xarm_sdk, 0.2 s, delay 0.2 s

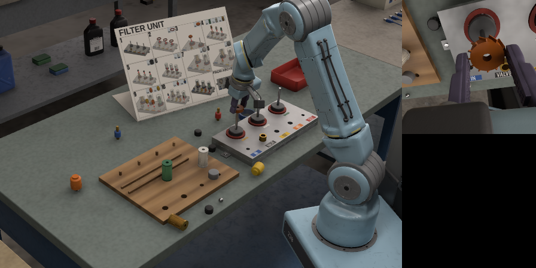R 216 -436 980, 9 -16 -98, -86 -50 1, 38. Base. Camera 802 1040 1918, -26 -80 -55, -96 29 4
arm.set_servo_cartesian([216.1, -435.9, 980.2, 179.5, -10.5, -59.7])
arm.set_gripper_position(444)
base.move(0.0, 0.0, 0.0)

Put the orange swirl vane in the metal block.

arm.set_servo_cartesian([216.4, -436.0, 953.7, 179.6, -10.5, -59.7])
arm.set_gripper_position(341)
base.move(-0.2, -0.1, 0.0)
